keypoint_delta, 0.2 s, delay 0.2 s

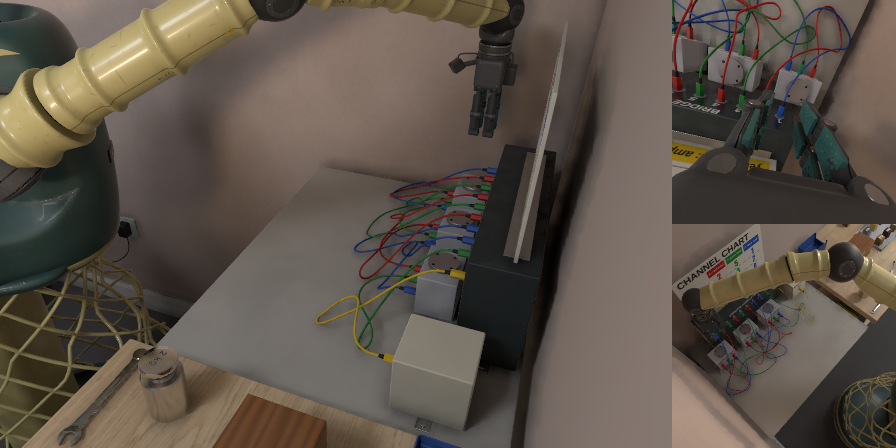R 318 449 1072, 1 100 0, 38 -1 93, 36. Base. Camera 709, 0 55 83, 100 0 0

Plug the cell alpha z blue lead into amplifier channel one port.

R412476505480499452518499545 B500500500
